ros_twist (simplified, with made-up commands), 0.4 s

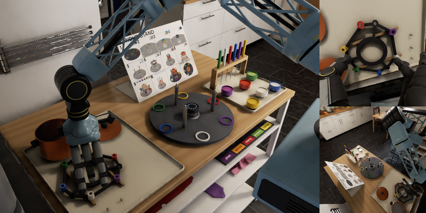R 661 322 77, -3 2 -100, -89 46 3, 122, tips 0 -74 176, 30 124 157, 0 71 178, -30 123 159. Camera 71 637 727, 55 -61 -57, -74 -67 0

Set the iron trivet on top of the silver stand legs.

twist: {linear: {x: -0.001, y: 0.000, z: -0.018}, angular: {x: 0.00, y: 0.01, z: 0.01}}
gripper: {position: 0.122}
thumb: {thumb_x: 0.000, thumb_y: 0.000, thumb_z: 0.000}
index: {index_x: 0.000, index_y: 0.000, index_z: 0.000}
middle: {middle_x: 0.000, middle_y: 0.000, middle_z: 0.000}
ring: {ring_x: 0.000, ring_y: 0.000, ring_z: 0.000}
